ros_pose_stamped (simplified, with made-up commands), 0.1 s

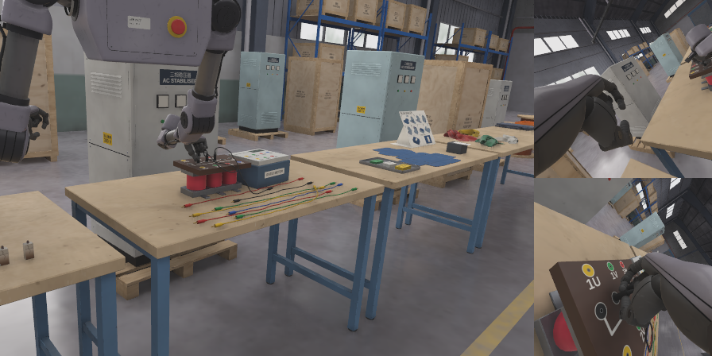R 547 -424 143, -8 -38 -92, 65 -72 24, 0, tips 10 36 108, 22 55 111, 5 45 62, -12 43 55, -28 40 51. L 513 171 285, 43 -43 -79, -61 51 -61, 10, tips 16 -29 109, 22 -64 110, 5 -44 74, -11 -40 66, -27 -38 60. Base. Camera -1064 356 552, 79 -56 -26, -56 -82 7
right_pose: {position: {x: 0.5466, y: -0.4239, z: 0.1426}, orientation: {x: 0.923, y: 0.331, z: -0.104, w: 0.167}}
right_gripper: {position: 0.0000}
right_thumb: {thumb_x: 0.0100, thumb_y: 0.0358, thumb_z: 0.1075}
right_index: {index_x: 0.0216, index_y: 0.0554, index_z: 0.1111}
right_middle: {middle_x: 0.0050, middle_y: 0.0452, middle_z: 0.0618}
right_ring: {ring_x: -0.0118, ring_y: 0.0429, ring_z: 0.0552}
right_little: {little_x: -0.0277, little_y: 0.0400, little_z: 0.0507}
left_pose: {position: {x: 0.5126, y: 0.1715, z: 0.2847}, orientation: {x: -0.392, y: 0.863, z: -0.300, w: 0.111}}
left_gripper: {position: 0.0100}
left_thumb: {thumb_x: 0.0156, thumb_y: -0.0289, thumb_z: 0.1087}
left_index: {index_x: 0.0224, index_y: -0.0640, index_z: 0.1096}
left_middle: {middle_x: 0.0050, middle_y: -0.0438, middle_z: 0.0742}
left_ring: {ring_x: -0.0113, ring_y: -0.0399, ring_z: 0.0662}
left_little: {little_x: -0.0270, little_y: -0.0375, little_z: 0.0599}
base: {forward: 0.0000, left: 0.0000, turn_left: 0.000}

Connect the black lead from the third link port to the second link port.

right_pose: {position: {x: 0.5416, y: -0.4196, z: 0.1265}, orientation: {x: 0.923, y: 0.332, z: -0.107, w: 0.162}}
right_thumb: {thumb_x: 0.0180, thumb_y: 0.0535, thumb_z: 0.0985}
right_index: {index_x: 0.0205, index_y: 0.0366, index_z: 0.0972}
right_middle: {middle_x: 0.0050, middle_y: 0.0452, middle_z: 0.0630}
right_ring: {ring_x: -0.0117, ring_y: 0.0429, ring_z: 0.0552}
right_little: {little_x: -0.0275, little_y: 0.0401, little_z: 0.0506}
left_pose: {position: {x: 0.5121, y: 0.1726, z: 0.2845}, orientation: {x: -0.392, y: 0.863, z: -0.300, w: 0.111}}
left_gripper: {position: 0.0102}
left_thumb: {thumb_x: 0.0159, thumb_y: -0.0293, thumb_z: 0.1088}
left_index: {index_x: 0.0226, index_y: -0.0634, index_z: 0.1098}
left_middle: {middle_x: 0.0050, middle_y: -0.0436, middle_z: 0.0748}
left_ring: {ring_x: -0.0113, ring_y: -0.0397, ring_z: 0.0664}
left_little: {little_x: -0.0274, little_y: -0.0378, little_z: 0.0592}
base: {forward: 0.0002, left: -0.0001, turn_left: 0.000}
